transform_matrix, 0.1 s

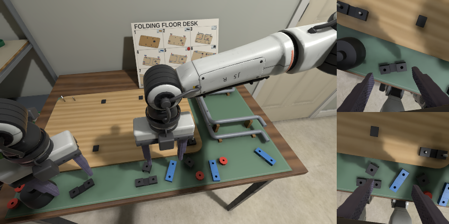R 361 -31 103, 0 0 -100, 3 -100 0, 78. L 341 229 81, 1 1 -100, 46 -89 -1, 79. Base. Camera 148 -11 536, 66 -10 -74, -14 -99 0
right matrix: 1.000 0.026 -0.003 0.361 0.026 -1.000 0.000 -0.031 -0.003 0.000 -1.000 0.103; gripper: 0.078
left matrix: 0.886 0.464 0.008 0.341 0.464 -0.886 0.011 0.229 0.012 -0.007 -1.000 0.081; gripper: 0.079
base: 0.000 0.000 0.000

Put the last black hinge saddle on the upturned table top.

right matrix: 0.999 0.046 -0.003 0.360 0.046 -0.999 0.000 -0.030 -0.003 0.000 -1.000 0.103
left matrix: 0.886 0.464 0.006 0.339 0.464 -0.886 0.007 0.228 0.009 -0.004 -1.000 0.081
base: 0.000 0.000 0.001
